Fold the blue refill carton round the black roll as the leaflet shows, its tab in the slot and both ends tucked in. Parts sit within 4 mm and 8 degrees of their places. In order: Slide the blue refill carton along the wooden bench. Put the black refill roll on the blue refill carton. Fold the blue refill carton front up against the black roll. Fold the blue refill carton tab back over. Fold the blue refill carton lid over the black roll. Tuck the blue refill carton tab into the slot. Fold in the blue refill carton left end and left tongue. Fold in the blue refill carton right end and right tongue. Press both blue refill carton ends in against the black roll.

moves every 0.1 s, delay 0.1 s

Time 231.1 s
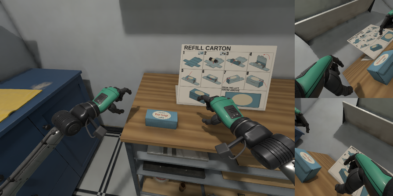C538 R549581335481571568481429568045t515506624i515588626m506544574r490540566l479539559e604590216 L475581347539571559460571442045t515495625i514412625m506456574r490460566l479461560e401593240

done
